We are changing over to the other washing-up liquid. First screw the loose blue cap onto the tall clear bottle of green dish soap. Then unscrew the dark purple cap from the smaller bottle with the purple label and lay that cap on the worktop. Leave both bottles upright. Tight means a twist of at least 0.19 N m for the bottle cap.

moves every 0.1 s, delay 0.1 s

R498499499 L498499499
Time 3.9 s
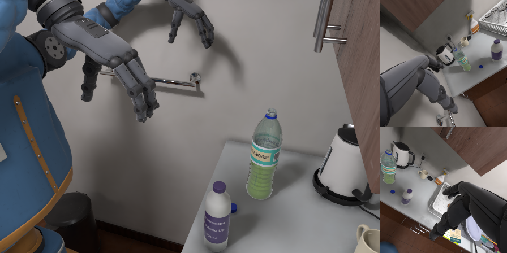C532 R465558359500600500595500469096t517487622i529606624m506607625r482607621e420544299 L494567477500600500405500531096t517513622i529394623m506393625r482393621e419558527

hold
Lr501511502
Lr504542495
Lr505563468
Lr503550450
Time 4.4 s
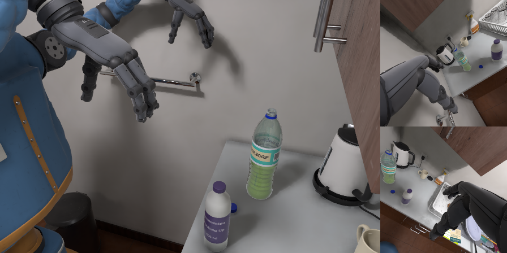C532 R465558359500600500595500469096t517487622i529606624m506607625r482607621e420544299 L494567477500600500405500531096t517513622i529394623m506393625r485425620e419558527

Lr501522458
hold
Lr500501493
Lr500499495
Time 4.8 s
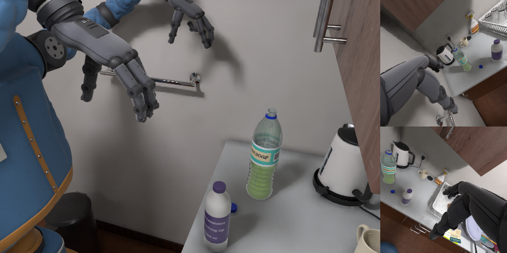C532 R465558359500600500595500469096t517487622i529606624m506607625r482607621e420544299 L494567477500600500405500531096t517513622i529394623m506393625r487461571e419558527

hold
L499500500
L500502499
L501505498499500500500
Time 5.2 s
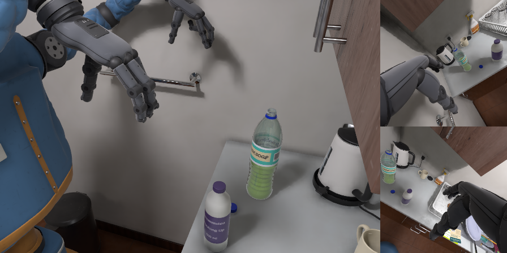C532 R465558359500600500595500469096t517487622i529606624m506607625r482607621e420544299 L494567477500600500405500531096t517513622i529394623m506393625r487460567e419558527

L502509498498500500500e502506500
L504511498e501505500
L504513496498500501500e502505500
L505516494498501501500e504508499
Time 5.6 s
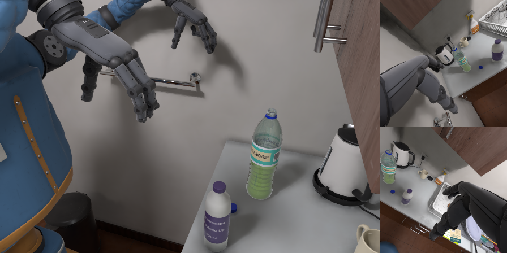C532 R465558359500600500595500469096t517487622i529606624m506607625r482607621e420544299 L497572476500600498405501531096t517513622i529394623m506393625r487460567e420560527

L506518493498501500500e506509499
L507521491498501501500e504512498
L507521489497502501500e506512498
Re499499500 L508522487497502500500e508512497
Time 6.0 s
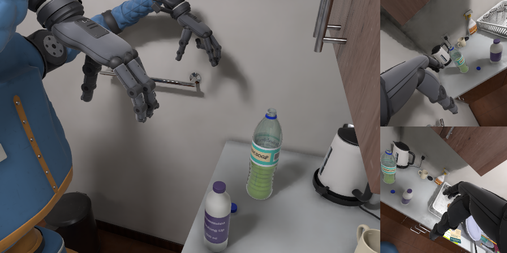C532 R465558359500600500595500469096t517487622i529606624m506607625r482607621e420544299 L500581473498600494406500533096t517513622i529394623m506393625r487460567e422564527

L508525484498503500500e511513497
L507524480498504500500e512514495
L507524478499504500500e512511495
L506524476499504500500e514509493
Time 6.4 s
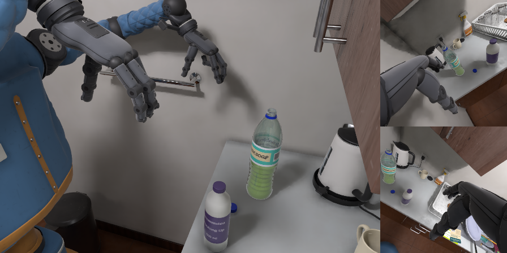C532 R465558359500600500595500469096t517487622i529606624m506607625r482607621e420543299 L504592465496600491407500538096t517513622i529394623m506393625r487460567e425570525

L505523474499505500500e513510493
L504524473499506500500e515509491
L503523472500506499500e516507490
L501521472500506499500e515505490
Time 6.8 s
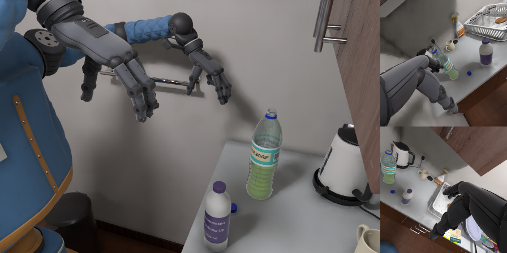C532 R465558359500600500595500469096t517487622i529606624m506607625r482607621e420543299 L507603454495599490411500545096t517513622i529394623m506393625r487460567e431573522

L500519472501507499500e515503490
L499518473501507499500e514503490
L498517475501507498500e514500490
L498516477502507498500e513500490
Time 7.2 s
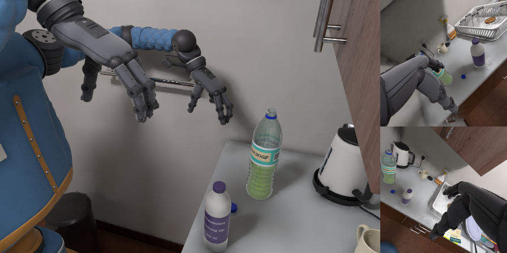C532 R465558359500600500595500469096t517487622i529606624m506607625r482607621e420543299 L508613442496600492416501555096t517513622i529394623m506393625r487460567e438575517

L497514478502506498500e513498490
L496513481502505498500e512497490
L496511484502505498500e510497492
L496509486502505499500e510498491
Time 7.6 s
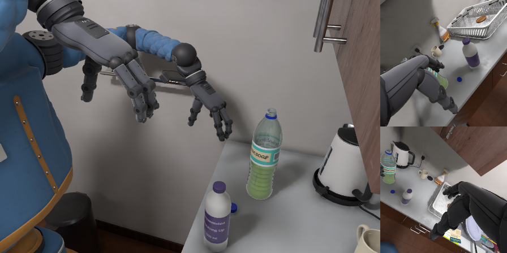C532 R465558359500600500595500469096t517487622i529606624m506607625r482607621e420543299 L507620433498600496422501562096t517513622i529394623m506393625r487460567e443574513

L497508488502505499500e509497492
L497507491502504499500e507496494
L497504492502503499500e505498496
L497503494501502499500e505498495
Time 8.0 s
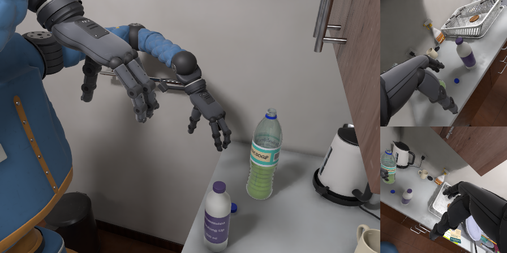C532 R465558359500600500595500469096t517487622i529606624m506607625r482607621e420543299 L506624428499600499426500567096t517513622i529394623m506393625r487460567e446572511

L497502496
hold
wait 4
L498497499
L497497499
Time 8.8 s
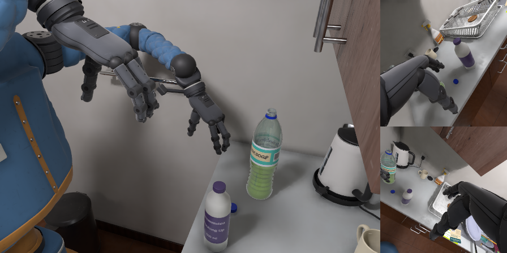C532 R465558359500600500595500469096t517487622i529606624m506607625r482607621e420543299 L506625427500600500427500568096t517513622i529394623m506393625r487460567e447572510

hold
hold
L499499499t500499500
L502504497t500494502i499506501m500506500
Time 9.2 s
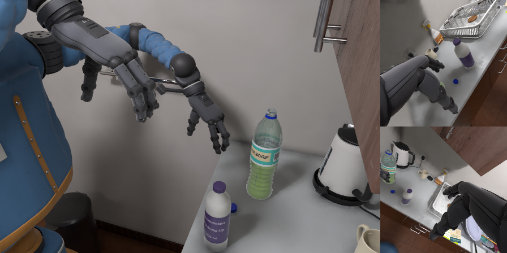C532 R465558359500600500595500469096t517487622i529606624m506607625r482607621e420543299 L506624427500600500427500568096t517513622i529394623m506393625r487460567e447572510

L507511494t500489502i499511501m500512500
L514522491t500486501i499511500m500512500
L519532488t500489500i499512500m500512500
L522537486501501499500t500491499i499512500m500512500
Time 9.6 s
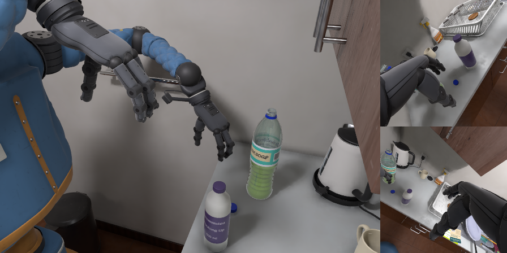C532 R465558359500600500595500469096t517487622i529606624m506607625r482607621e420543299 L511632424499600500427500568077t517500624i528407624m506405625r487460567e450574507

L523539485t500489500i499513500m500512500
L524539485t500497500i500501500m500504500e518516471
L523539485t500490500i500502500m500502500r500500499
L520538487t500499500i500503500m500502500r500500499
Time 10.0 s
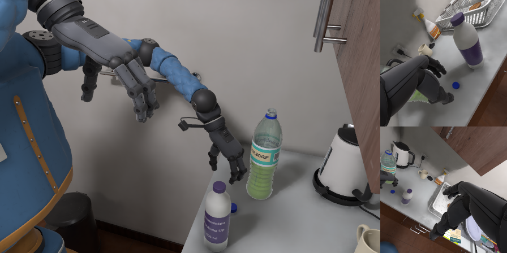C532 R465558359500600500595500469096t517487622i529606624m506607625r482607621e420543299 L522650418499600501428499569057t517491624i527417625m506417625r487460567e457581495

L515537490t500496500m500505500r500499500
L508534494t500497500i500502500m500502500r500500501
L503530498t501485498i500506499m500506498r500500498
L500522500t499500500i500501500m500501500r500501500
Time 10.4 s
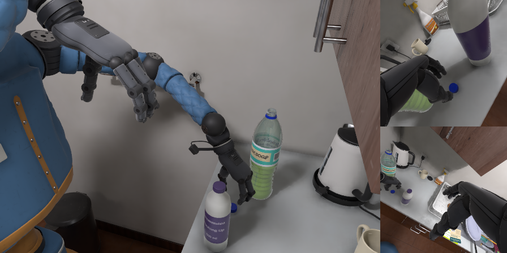C532 R465558359500600500595500469096t517487622i529606624m506607625r482607621e420543299 L528667414500600501428499569048t517485624i526421625m506420625r487460567e461590485

L499513499t500493499i500505500m500506500r500500499
L498505499t499506501i500498501m500499501r500500501
hold
hold
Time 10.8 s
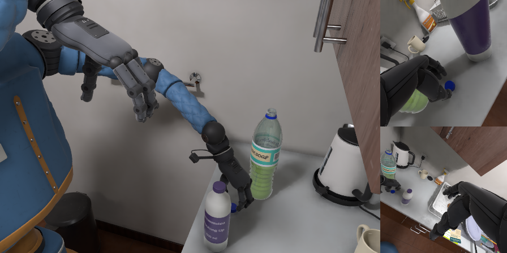C532 R465558359500600500595500469096t517487622i529606624m506607625r482607621e420543299 L528672414500600500428500569041t517481624i526423625m506424624r487460566e461594482

L498499500t500502500
L498502500
L498503500
L497503500
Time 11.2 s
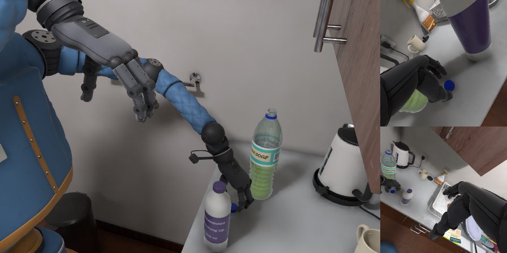C532 R465558359500600500595500469096t517487622i529606624m506607625r482607621e420543299 L528673414500600501428500569046t516485624i526422625m506422625r487460566e461594482

L497503500
L498504500
L499504499
L499503499
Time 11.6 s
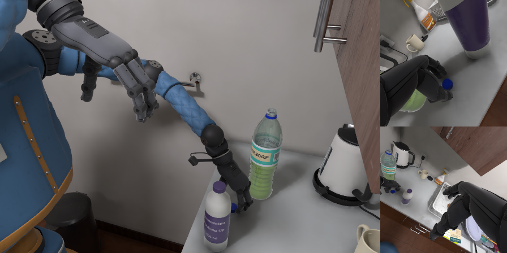C532 R465558359500600500595500469096t517487622i529606624m506607625r482607621e420543299 L527676415500600500427500569046t516485624i526422625m506422625r487460566e460595482

L498502499e502500495
L498503499e502500495
L499503499
L498504500
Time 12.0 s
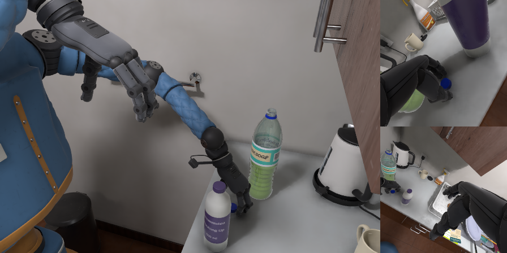C532 R465558359500600500595500469096t517487622i529606624m506607625r482607621e420543299 L527678414500600500428500569046t516485624i526422625m506422625r487460566e461595480

L498503500
L498498500500500500500
hold
Li500500499
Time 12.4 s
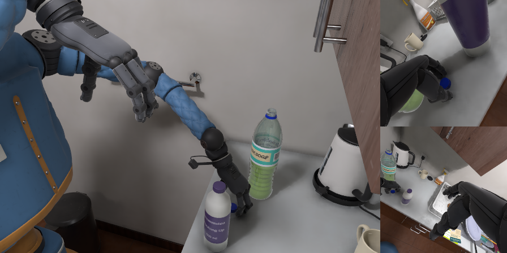C532 R465558359500600500595500469096t517487622i529606624m506607625r482607621e420543299 L527678414500600500428500569046t516485624i526422625m506422625r487460566e461596480

hold
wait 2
Lt500499500m500501500
Lt500495500i500504501m500505500
L498498500
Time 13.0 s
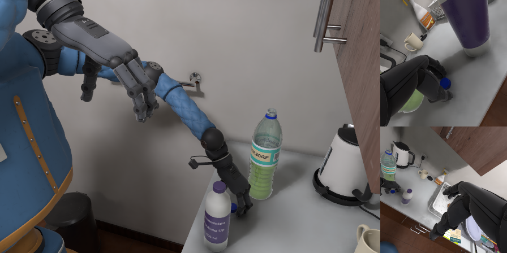C532 R465558359500600500595500469096t517487622i529606624m506607625r482607621e420543299 L527678414500600500428500569045t516484624i526422624m506422625r487460566e461596480

Lt500495500i500505500m500505500
Lt500496500i499506500m500505500
Lt500496500i499506500m500505500
Lt500495500i500505500m500505500
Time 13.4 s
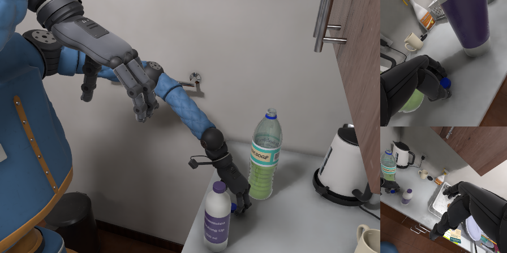C532 R465558359500600500595500469096t517487622i529606624m506607625r482607621e420543299 L527678414500600500428500569033t516478624i526429625m506429625r487460566e461596480

Lt500495500i499506500m500505500
Lt500495500i499506500m500505500
Lt501497499i500502499m500501499
Lt502486497i500505498m500505498r500500498
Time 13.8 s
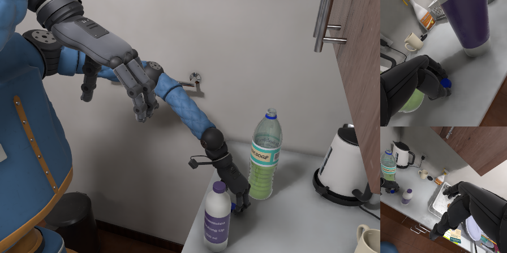C532 R465558359500600500595500469096t517487622i529606624m506607625r482607621e420543299 L527678414500600500427500569025t516476624i525434625m506434625r487460566e461596480

Lt503476493i499510497m500509496r500500497
Lt503472490i499513496m500512495r500500497
L498495499t502474491i499514496r500500497
L498489499t502474491i499516495m500514495r500500497
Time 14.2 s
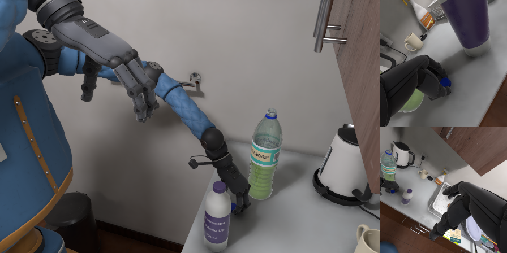C532 R465558359500600500595500469096t517487622i529606624m506607625r482607621e420543299 L527678414500600500428500569022t517472623i525433625m506434624r487460563e461596480

L499477500501498500500r500500497
L499465499500495500500r500500497
L498456499500490500500
L498450500500486500500m500514494r500499498
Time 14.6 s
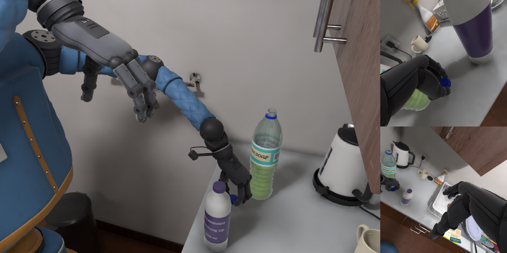C532 R465558359500600500595500469096t517487622i529606624m506607625r482607621e420543299 L527667414500600500424500565022t516473623i525434625m506434625r487460559e461592484

L499446499500483500500
L499445499501482500500e504478503
L499445499501482500500r500499499e505477500
L498445499500482501500e505479498
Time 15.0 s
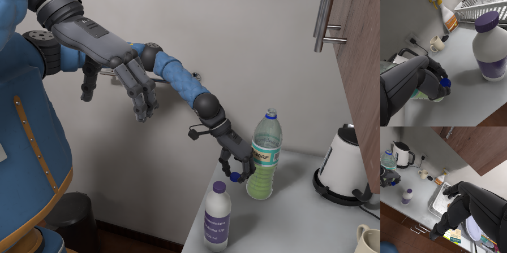C532 R465558359500600500595500469096t517487622i529606624m506607625r482607621e420543299 L527643414501600501410500543022t516473623i525434625m506434625r487459558e461583489

L498446499500482501500e506479494
L499445499500482500500
L498445499500482500500
L498446499501482501500
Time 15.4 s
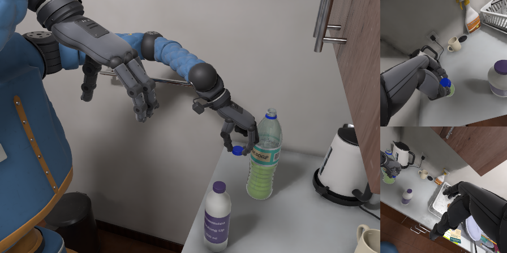C532 R465558359500600500595500469096t517487622i529606624m506607625r482607621e420543299 L528620415500600500401500516022t516473623i525434625m506434625r487458557e463573488

R501502502502500499500e499500498 L499447498501482501500
R505507505504501498500e498500496 L500448499500482500500
R512516511508502496500e497500494 L503459502501483500500
R519524518513502494500e497500494 L507472505501482500500
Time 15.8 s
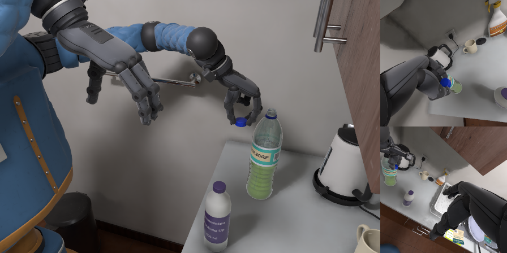C532 R468560361502600504595500468096t517487622i529606623m506607625r482607621e420543299 L528597415500600500401500488022t516473623i525434625m506434625r487458557e465564482

R524529522515503494500e501509496 L511485509500482500500
R526531523516503493500e507522500 L514494511500482500500
R526532525517503492500 L516499512501482500500
R525533525517503492500 L516499512501482500500
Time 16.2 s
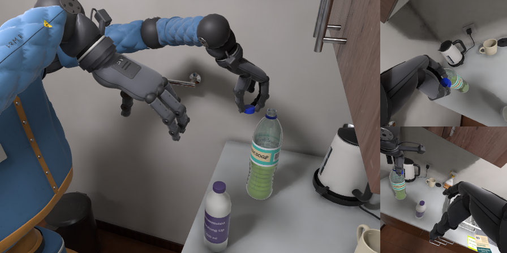C532 R479574371512596526593498463096t517487622i529606623m506607625r482607621e421547297 L534592419499600500408499461022t516473623i525434625m506434625r487458557e467560475

R525533524517503492500 L515499512500482500500t504473491r500499499
R526533524517503492500 L515498512500482499500
R526533525517503492500 L515498512501482499500
R526533525517503492500 L515498512501482500500
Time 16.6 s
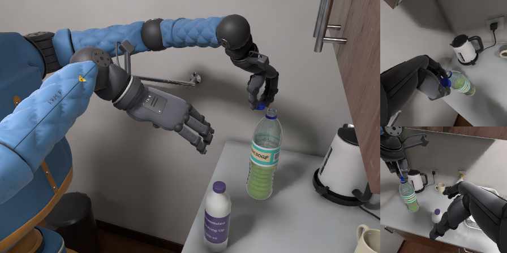C532 R492588383524584548591498459096t517487622i529606623m506607625r482607621e425563300 L542592425499600500423499437022t516473624i525434625m506434624r486457556e469559467

R526534525517503492500e503539514 L515499512500482499500
R526534525517504492500 L515499512500482499500
R525533524517504492500 L513499511501483500500
R523531523516503493500 L510501509501486499500
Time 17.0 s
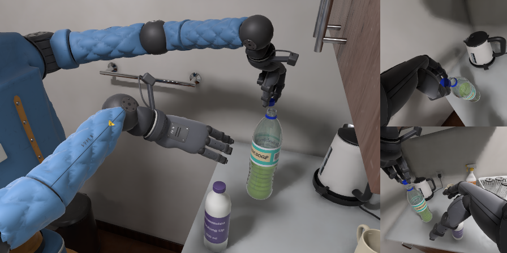C532 R505603395535567566589499454096t517487622i529606623m506607625r482607621e426580307 L549592430499600500443499418022t516473624i525434625m506434624r486457556e470558456

R518525518513503494500 L505502505500491499500
R512516513509502496500 L501503502
R505508507505501497500
R501502501 L497500500501500499500
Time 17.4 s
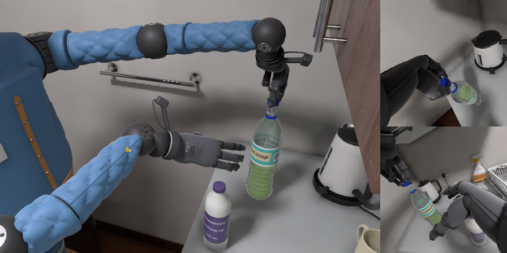C532 R513612403541552575588500452096t517487622i529606623m506607625r482607621e425595316 L553594432499600500453499412022t516473624i525434625m506434624r486457556e470557446

R499499499
hold
hold
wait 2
R497497499 L496498500
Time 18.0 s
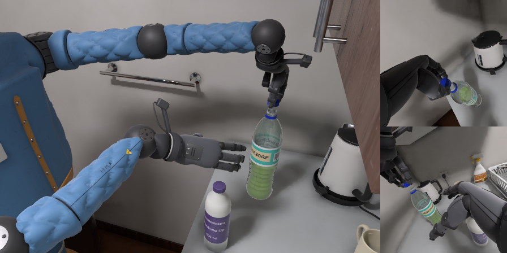C532 R513613403542551575587500451096t517487622i529606623m506607625r482607621e425596316 L553594432500600500453500412022t516473624i525434625m506434624r486457556e470558446

hold
L496499500
hold
hold
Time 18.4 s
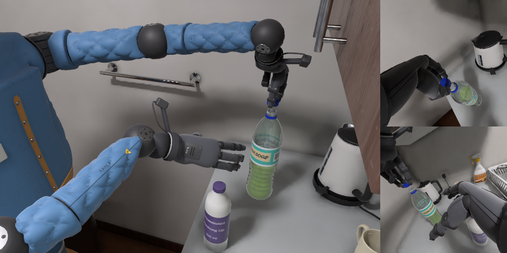C532 R513612403542551575587500451096t517487622i529606623m506607625r482607621e425596316 L552594433500600500453500412022t516473624i525434625m506434624r486457556e470558447

L497501499
L497504498
L497506498
L497506498
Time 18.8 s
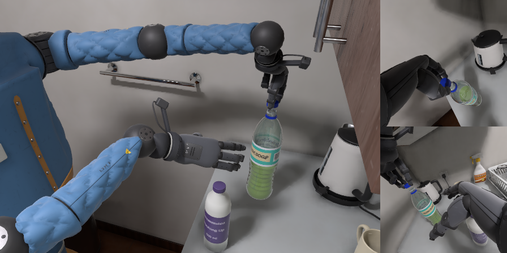C532 R513612403542551575587500451096t517487622i529606623m506607625r482607621e425596316 L552596432500600500453500412022t516473624i525434625m506434624r486457556e470558447

L498503499
hold
hold
hold
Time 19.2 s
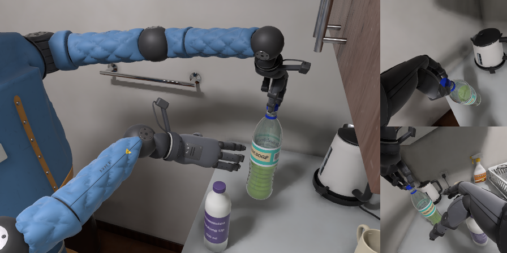C532 R513612403542551575587500451096t517487622i529606623m506607625r482607621e425596316 L552598432500600500453500412022t516473624i525434625m506434624r486457556e470560447

L497499500
L497501500
L496503500
L497504500
L497503500
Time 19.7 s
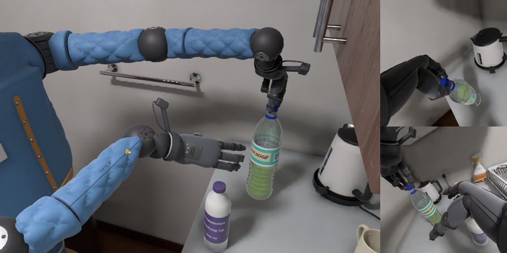C532 R513612403542551575587500451096t517487622i529606623m506607625r482607621e425596316 L552599432500600500453500412022t516473624i525434625m506434624r486457556e471560448

L497503499
L497503499
L497504499
L497503500
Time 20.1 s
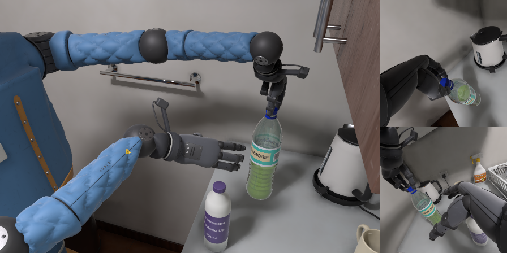C532 R513612403542551575587500451096t517487622i529606623m506607625r482607621e425596316 L552601432500600500453500412022t516473624i525434625m506434624r486457556e471561448

hold
L497499499
hold
hold
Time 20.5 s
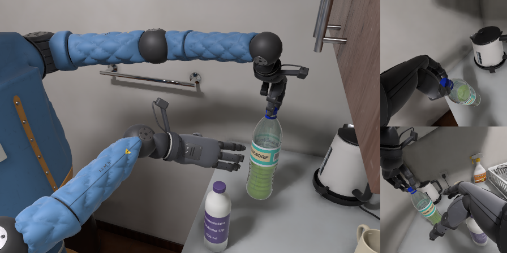C532 R513612403542551575587500451096t517487622i529606623m506607625r482607621e425596316 L552601432500600500453500412022t516473624i525434625m506434624r486457556e471561448

L497499500
hold
hold
L497500500500505500500
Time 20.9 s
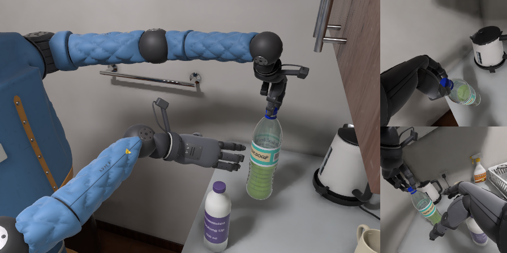C532 R513612403542551575587500451096t517487622i529606623m506607625r482607621e425596316 L552601432500600500453500412022t516473624i525434625m506434624r486457556e471561448

L497501500500515500500
L497502500500526500500
L497503500500535501500
L498504500499539501500
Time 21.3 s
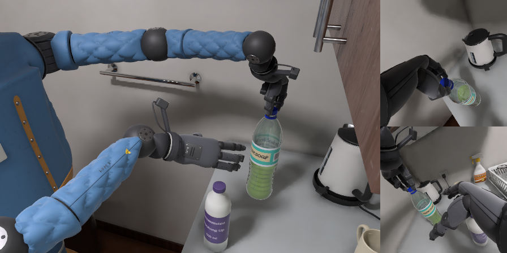C532 R513612403542551575587500451096t517487622i529606623m506607625r482607621e425596316 L552601432500600501435501424022t517473624i525434625m506434624r486457556e471563458

L498503499499541501500
L497503499500541500500
L498503499500541500500
L498503499500541501500
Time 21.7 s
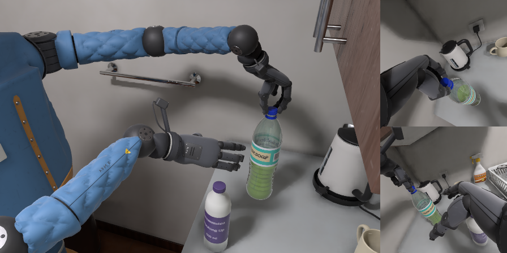C532 R513612403542551575587500451096t517487622i529606623m506607625r482607621e425596316 L552601432500600501403500475022t517473624i525434625m506434624r486457556e468566475

L497503499500541501500
L497503500499541500500
L498502500499541500500
L498502499500541500500
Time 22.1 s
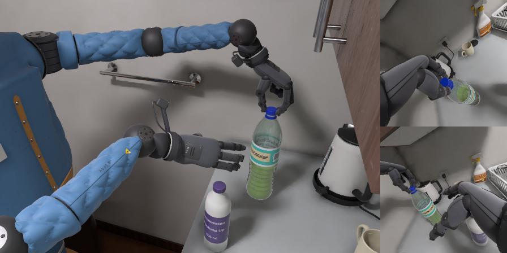C532 R513612403542551575587500451096t517487622i529606623m506607625r482607621e425596316 L552601432500600501407500536022t517473624i525434625m506434624r486457556e465569482

L498502499500538500500
L498502499500533500500
L498502499500524500500
L497502499500512500500
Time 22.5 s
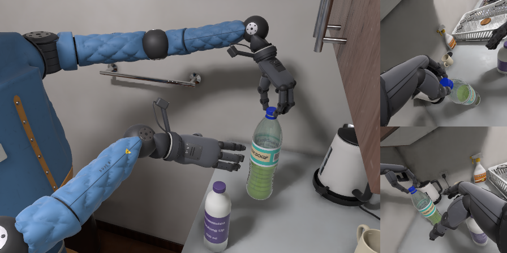C532 R513612403542551575587500451096t517487622i529606623m506607625r482607621e425596316 L552601432500600501440500580022t517473624i525434625m506435624r486457556e468568474

L497502499
hold
hold
hold
